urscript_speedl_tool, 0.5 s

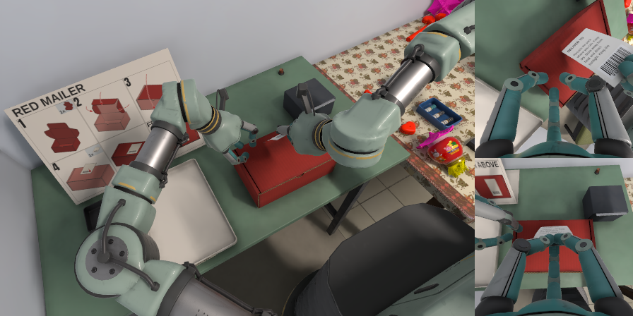R 84 520 409, -31 71 64, 93 36 5, 0, tips 0 -7 146, 7 3 146, -8 5 145. L -24 567 403, 44 88 17, 82 -47 32, 22, tips 0 19 147, 16 -10 146, -16 -9 146. Base. Camera 707, -6 83 55, 100 8 0

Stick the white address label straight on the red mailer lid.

speedl(in_tool([-0.053, 0.034, 0.020, -0.01, 0.00, 0.05]), a=5) # right
rq_move(255) # right
set_thumb([0.000, 0.000, 0.000]) # right
set_index([0.000, 0.000, 0.000]) # right
set_middle([0.000, 0.000, 0.000]) # right
speedl(in_tool([0.009, 0.094, 0.055, 0.01, 0.04, 0.02]), a=5) # left
rq_move(215) # left
set_thumb([0.000, 0.000, 0.000]) # left
set_index([0.000, 0.000, 0.000]) # left
set_middle([0.000, 0.000, 0.000]) # left
set_base([0.000, 0.000, 0.000])
